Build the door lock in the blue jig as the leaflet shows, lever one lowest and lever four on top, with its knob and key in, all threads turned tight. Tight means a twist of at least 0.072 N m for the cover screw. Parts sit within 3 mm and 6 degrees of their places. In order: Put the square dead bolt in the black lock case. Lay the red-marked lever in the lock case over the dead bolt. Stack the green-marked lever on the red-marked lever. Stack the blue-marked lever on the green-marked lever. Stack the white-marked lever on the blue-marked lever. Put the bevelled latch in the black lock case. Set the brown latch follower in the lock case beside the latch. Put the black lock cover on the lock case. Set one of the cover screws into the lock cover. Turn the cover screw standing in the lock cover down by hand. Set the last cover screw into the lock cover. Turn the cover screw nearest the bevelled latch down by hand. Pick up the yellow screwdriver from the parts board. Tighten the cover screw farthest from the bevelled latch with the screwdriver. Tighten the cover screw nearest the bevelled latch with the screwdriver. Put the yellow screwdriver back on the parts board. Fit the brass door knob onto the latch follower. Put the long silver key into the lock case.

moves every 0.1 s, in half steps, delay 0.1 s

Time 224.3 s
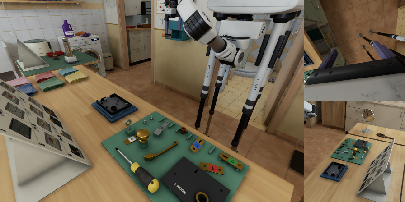C532 R534533512501599516573489567110e547515423

hold
E490510
E469532
E445556
E435567
E448554
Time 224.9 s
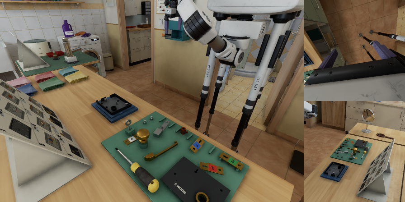C532 R534533512501599516573489567110e547515423

hold
hold
hold
hold
hold
hold
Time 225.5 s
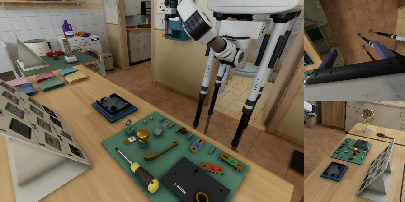C532 R534533512501599516573489567110e547515423

hold
B505498503
B515493508
B529487516
B542481522
B551478527
B555476529
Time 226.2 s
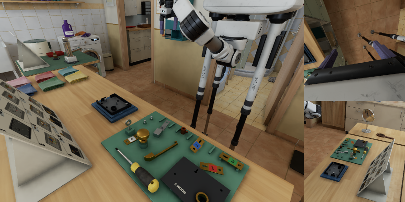C532 R521533501500599516570489571110e536515410

B555476530
B551477528
B543481524
B532486517
B518492510
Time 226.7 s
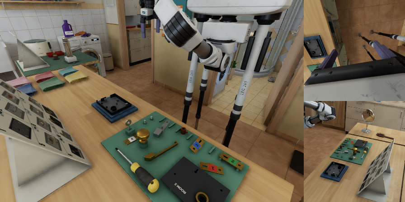C532 R496533475499599516563488577110e522516388

hold
hold
hold
hold
hold
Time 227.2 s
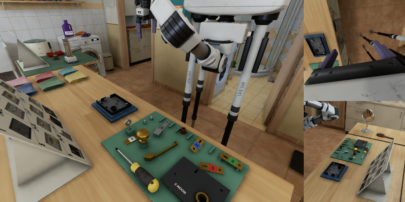C532 R494533473498599516562489578110e521515387

hold
hold
Re508492497
R500500500e527472495
Re542456493
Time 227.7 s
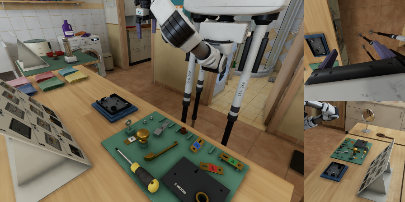C532 R494533473498599516562489578110e523513386

Re548450496
Re537462499
R500500500
hold
hold
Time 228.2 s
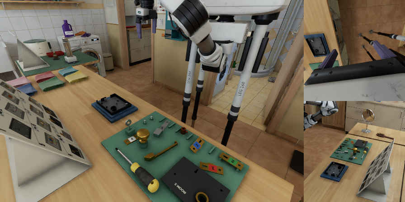C532 R494533473498599516562489578110e530506386

R500480492501500501460e493510499
R502464477500498503460e491520492
R504468440502498504460e511528466
R509484406502496507500e540536438
R511496384503496508500e559544424
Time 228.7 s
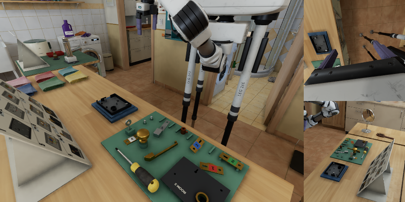C532 R495527462494598517561490579099e533511379

R513502379503496508460e575540425
R511506381502496507460e578544430
R511510381502496507500e578548439
R510514382502496507500e591540446
R510516382502496507500e611520456
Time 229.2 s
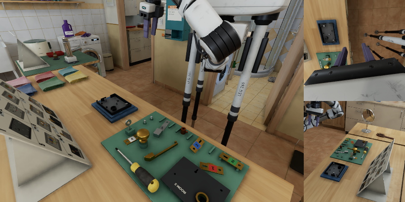C532 R498529430486597520559492581045e554523362

R513520385502496507500e618516466
R513524385502496507500e615518475
R510530385502496507500e610518483
R511536387503496508500e603520491
R512542389503496508500e589528494
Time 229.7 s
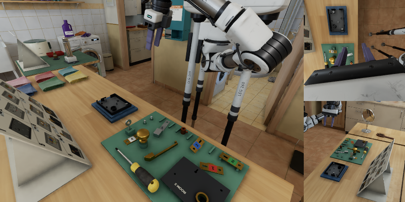C532 R501536400479595522556494582045e583528356

R509548392503496508500e579530498
R507556397500496508500e562544496
R509566401500496508500e549562492
R509576409502496507500
R507584418502496507500
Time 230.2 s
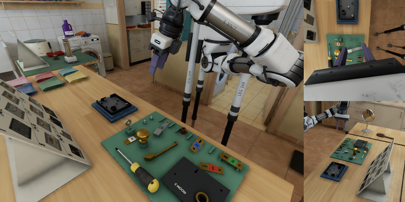C532 R503551374471593523554496584045e599542354

R504594429500496508500
R504600438502496510500
R505608452503496508500
R502610463502494507500
R499604477502496507500
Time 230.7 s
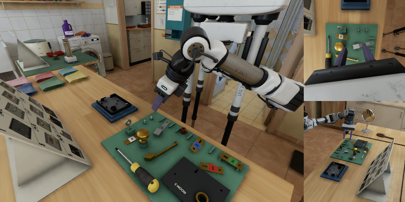C532 R504578359463590524551498586045e608563355

R500590489500496506500
R500568494500498506500
R500546497
R500524500
R500508500
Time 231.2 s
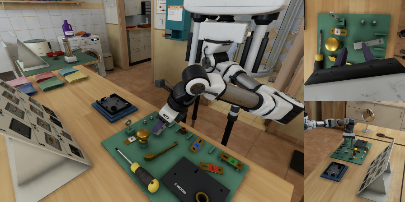C532 R504594357459588524550500587045e612575358

hold
hold
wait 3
R500504508
R499510518
R500520520
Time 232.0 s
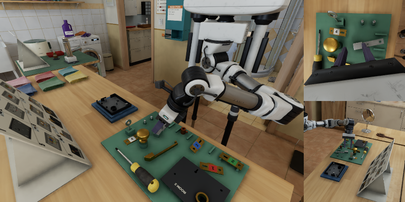C532 R504595359459588524550500586045e612575358

R502528513500502500500
R500530506
R499528501
R500526500
R500524500
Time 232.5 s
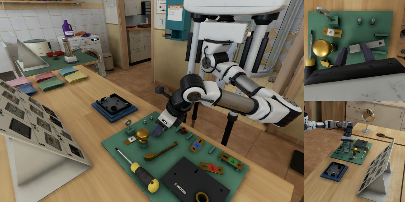C532 R504602361459588524551500586045e613579360

R500514500
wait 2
R500500500500500500460
R500500500500500500460
R500500500500500500460
hold
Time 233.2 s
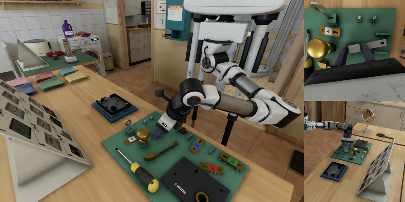C532 R504604361459588524551500586042e613580360

R500500500500500500460
R500500500500500500490
R500500500500500500490
R500500500500500500490
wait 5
R499480501500506500500
R496458507500516500500
R479438527500532500500
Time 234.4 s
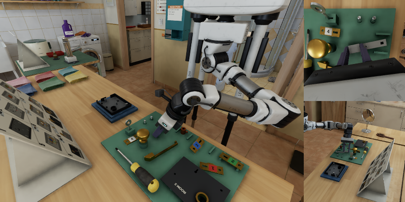C532 R504602361460588525554500584033e612578359

R459432549500548500500
R439446566500558500500
R427466577500560500500
R421484582501560499500
R423492584501560501500
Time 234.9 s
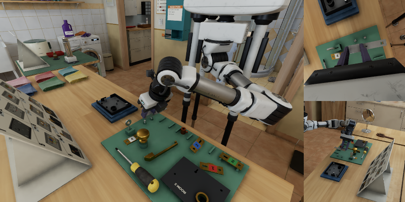C532 R491589376476588540585500552033e586568351

R423498584501558501500
R423498581500558500500
R423500581500560500500
R423500581500560500500e366474533
R424500580500558500500e371460543
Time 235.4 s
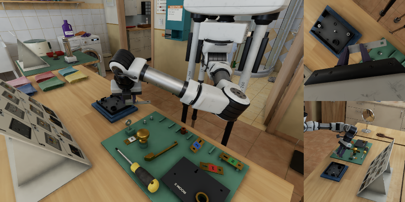C532 R470588397500588547600500500033e551564355

R425498578501558501500
R431500572501554501500
R436500567500550500500
R443502557500544500500
R449504551500538500500e431426564
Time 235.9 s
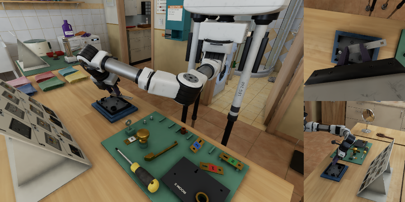C532 R452588416523588542588500452033e522558371

R457508542500532500500e445424558
R463506533500528503500e456462552
R471514528501524501500e464498543
R479518519500518500500e471494536
R489520512500512500500e485492522
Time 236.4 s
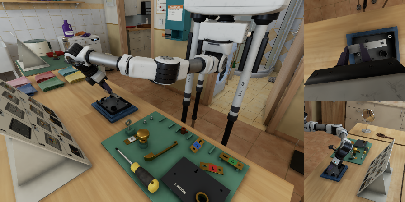C532 R442591425533588535572500431033e510548384

R494518506499508501500e492494512
R499514501
hold
hold
hold
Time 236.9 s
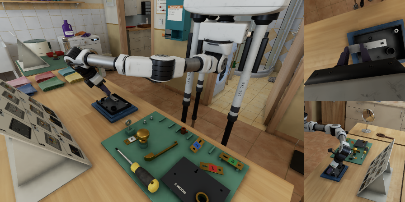C532 R441595426534588532569500427033e509547385

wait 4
R501498499500498500500
R503500497
R501502499500498500500
R500506500
R500506500
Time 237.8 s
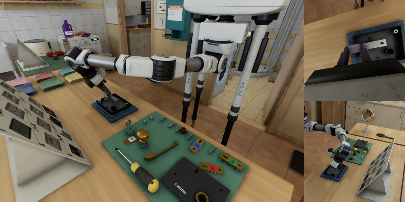C532 R441595426533588533570500428033e509548384

R500506500
R501506499
R500508500
R500508500
R500510500
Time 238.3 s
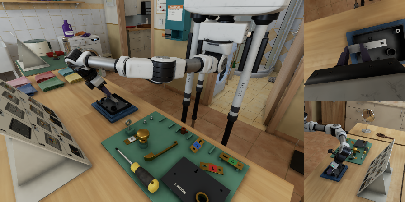C532 R441597426533588533570500428033e509549384

R500510500
R500510500
R500510500
R500512500
R500510500
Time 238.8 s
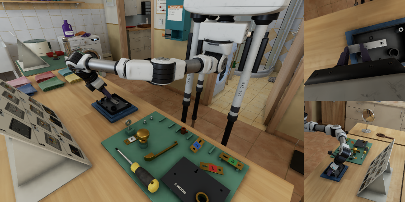C532 R441600426533588533570500428033e509550384

R500506500
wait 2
R500500500
hold
R500500500500500500510
R500500500500500500506
hold
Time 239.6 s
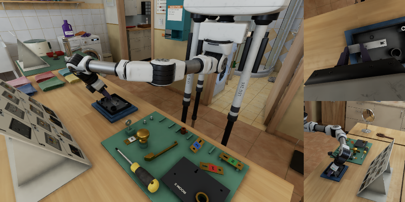C532 R441601426533588533570500428033e509551384

hold
hold
hold
hold
hold
R501482499500498500504
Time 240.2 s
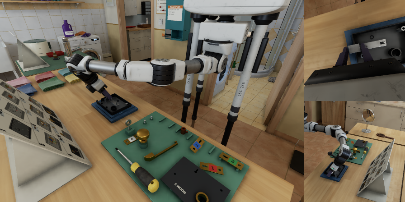C532 R441601426533588533570500428039e509551384

R506462494500494500500
R526452475500480500500
R550456451500466500500
R568470432500458500500e598476411
R577484425500456500500e615482411
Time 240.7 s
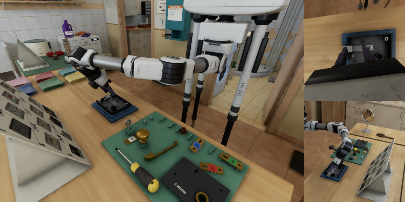C532 R450592417525589539583500445043e523545371

R582494423501454499500e628488418
R582498420501454499500
R582500420501454499500
R580500419501454499500
R580500419501454499500
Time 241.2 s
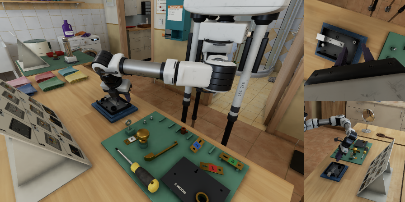C532 R471591397508588547599500483043e556543355

R580500419500454500500e634490478
R582500420500454500500e633492488
R583498419501454499500e629494498
R582500417503456500500e623498507
R580500416501456501500e619494517
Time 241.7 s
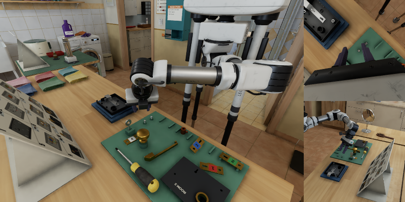C532 R493591376488588547597500525043e591542353

R580500419500454500500
R580500419501454499500
R582500417501456499500
R581500415500454500500
R580500416500454500500
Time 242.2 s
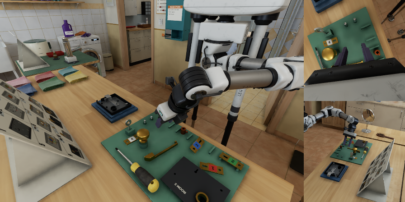C532 R514591354469587538578500562043e618542361

R579500418500456500500e572492541
R575502422500458500500
R570502429500462500500
R562506438500466500500
R554510444500470500500
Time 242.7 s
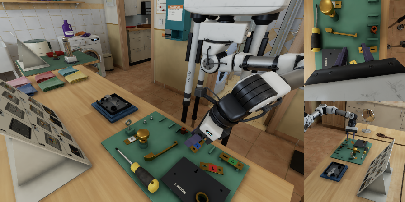C532 R533591335457587525551500586043e633541371

R544514454500474500500
R537518461500478500500
R528522471500482500500
R521528478500484500500
R511530486500488500500
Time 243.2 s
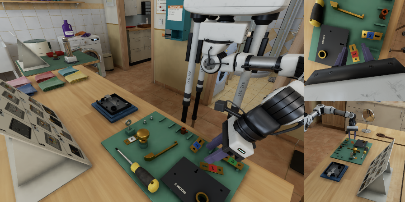C532 R542597325453587517533500594043e639544374

R504528493500492500500
R500518500
hold
R500500500
hold
hold
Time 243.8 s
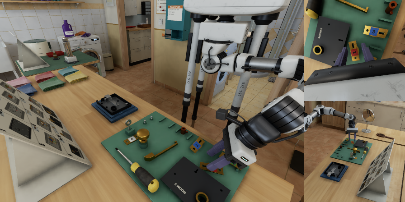C532 R543601324452587515530500595043e639545375

hold
R500510497
R501520493500498500500
R501526493
R501522496
R500514500
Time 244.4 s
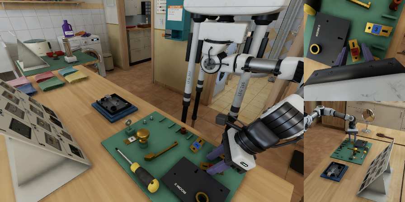C532 R543605323452587515529500596043e639548374

R500506500
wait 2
R500502500500500500460
R500502500500500500460
R500502500500500500460
hold
R500502500500500500461
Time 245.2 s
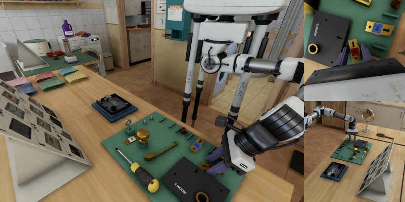C532 R543605324452587514529500596029e639548374

hold
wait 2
R499482501500502500500e499484501
R494460506500504500500
R477438525500506500500
R456432546500510500500
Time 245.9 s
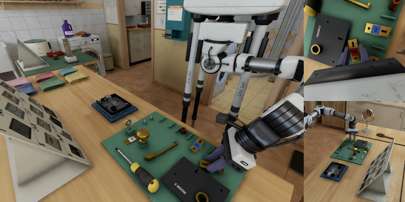C532 R542600324452587515531500595029e639544374

R436446564500512500500
R425466575500512500500
R420484581500512500500
R418492583500512500500
R418498583500512500500e457478476
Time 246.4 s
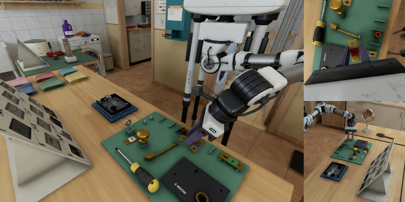C532 R524590343454587520540500592029e631537370

R417498581501512501500e448478473
R418500583501512501500
R418500583500512500500
R418500583499512501500
R417498584499512501500
